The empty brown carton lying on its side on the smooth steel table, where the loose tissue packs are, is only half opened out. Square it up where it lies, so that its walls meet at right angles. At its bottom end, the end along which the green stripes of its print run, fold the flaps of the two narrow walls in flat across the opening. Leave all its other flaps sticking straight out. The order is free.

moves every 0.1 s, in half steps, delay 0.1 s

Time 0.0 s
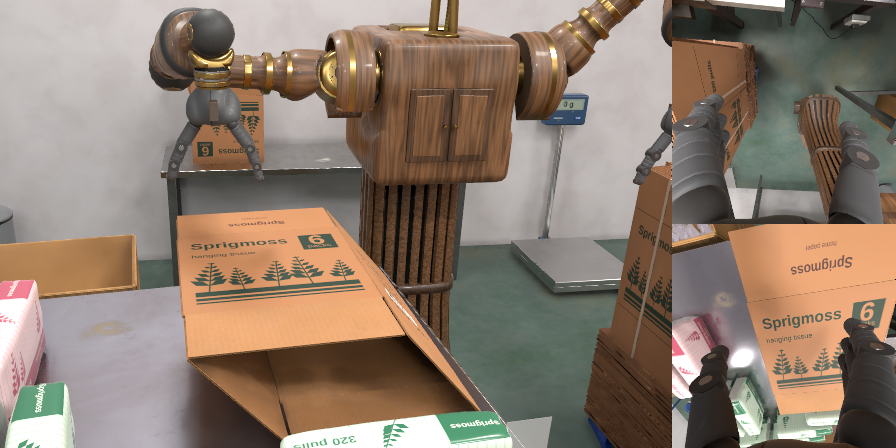C522 R452590536500600500598500517126t500425645i523574647m500574647r477574647e419557610 L671596568500600500402500482126t500576645i523426647m500426647r477426647e681496643

hold
R500496500e500496500 L500496500
R500484500e500486500 L500486500e500486500
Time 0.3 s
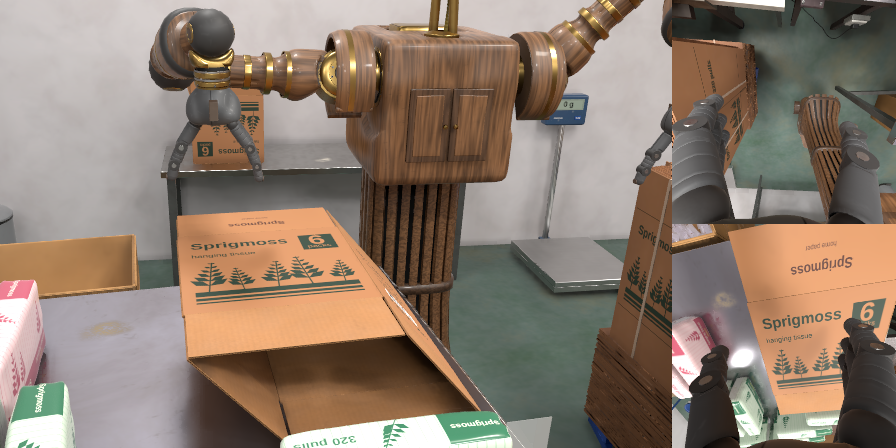C522 R452590536500600500598500517126t500425645i523574647m500574647r477574647e419557610 L671596568500600500402500482126t500576645i523426647m500426647r477426647e681496643

R500472500e500472500 L500472500e500472500
R500460500e499452503 L501458502e499462503
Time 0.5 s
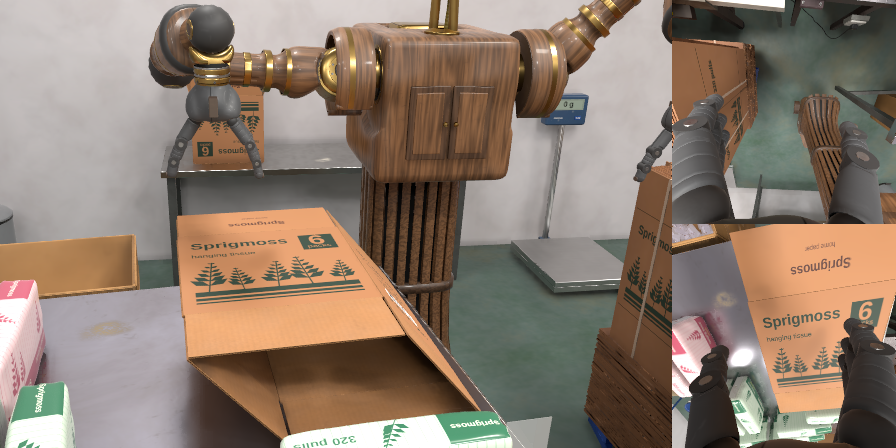C522 R452587535500600500598500517126t500425645i523574647m500574647r477574647e419556610 L671594568500600500402500482126t500576645i523426647m500426647r477426647e681495643

R501450502e503412512 L501448502e498456504
R501446502e504404514 L500448500e496456505
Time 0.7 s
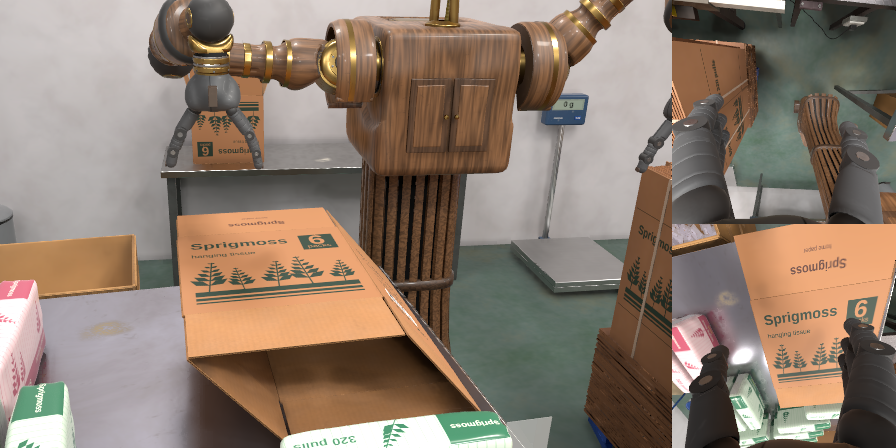C522 R452582535500600500598500517126t500425645i523574647m500574647r477574647e419551610 L671589568500600500402500482126t500576645i523426647m500426647r477426647e681491643

R501452502e501434506 L501456502e498458501
R500460500e500462500 L500460500e500460500
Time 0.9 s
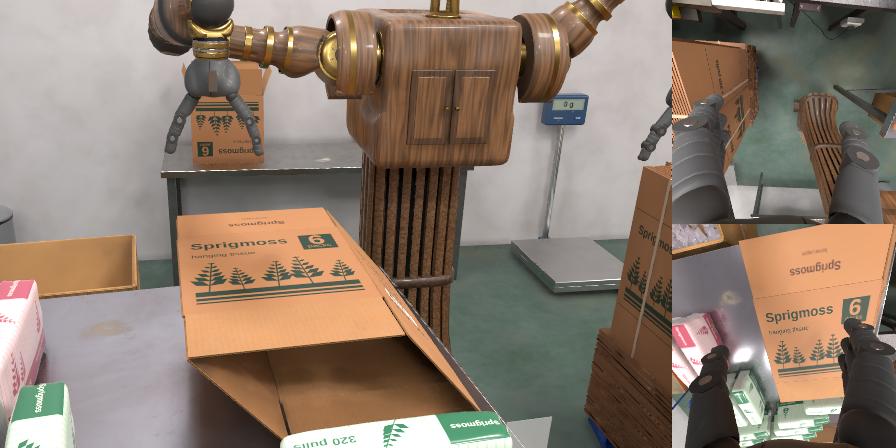C522 R452576536500600500598500517126t500425645i523574647m500574647r477574647e419539612 L671583568500600500402500483126t500576645i523426647m500426647r477426647e681486643

R499462498e500464500 L497462499e500460500
R499462498e500462500 L497462499e500460500
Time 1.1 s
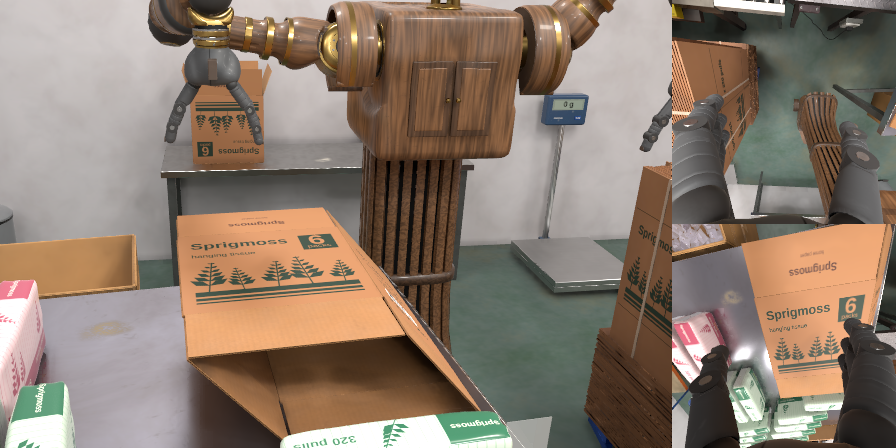C522 R453572536500600500598500517126t500425645i523574647m500574647r477574647e419535612 L671579568500600500402500482126t500576645i523426647m500426647r477426647e681481643

R500462500e499466498 L500462500e502462499
R501460502e499464498 L501460502e502462499
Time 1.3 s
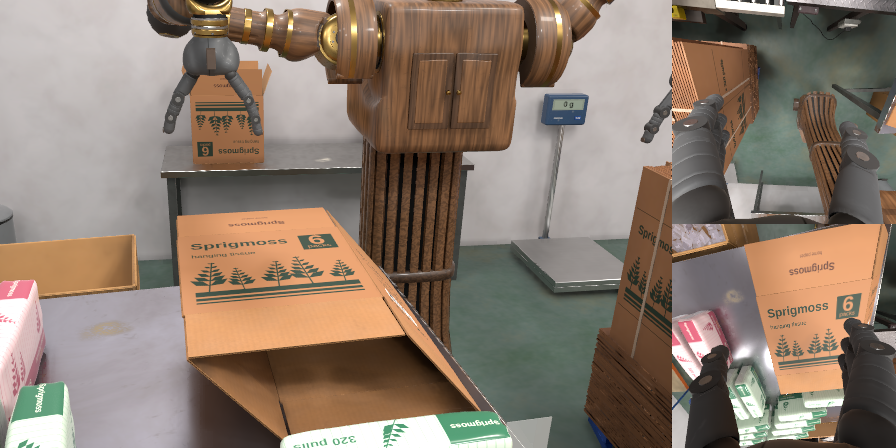C522 R452568535500600500598500517126t500425645i523574647m500574647r477574647e419530612 L671575568500600500402500482126t500576645i523426647m500426647r477426647e681477643

R501458502e500460500 L501458502e500460500
R500460500e500460500 L500460500e500460500
